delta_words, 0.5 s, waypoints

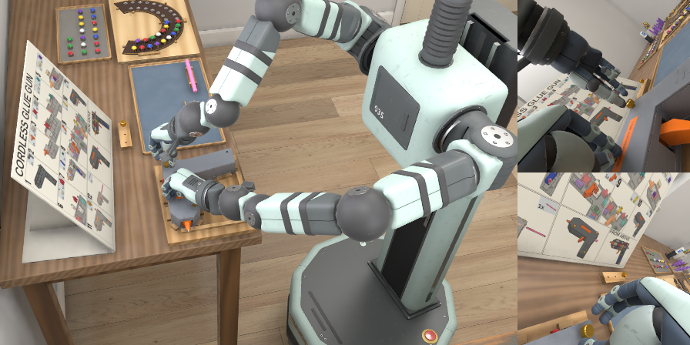R -168 1014 981, 0 100 -1, -72 1 70, 26, tips 12 20 104, 20 59 106, 5 59 105, -8 34 56. L -137 1034 900, -42 86 30, 69 52 -51, 0, tips 11 -40 102, 18 -40 105, 3 -43 106, -11 -42 102. Base. Camera 1096, 3 73 68, 100 -4 0

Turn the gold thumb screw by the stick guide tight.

R left 2 up 1 away 2 ccw 54 open 1t500500500i499500500m500500500r500500500 L right 1 down 12 tipright 1 open 1t502499500i500504499m500504499r500500500 B500500500
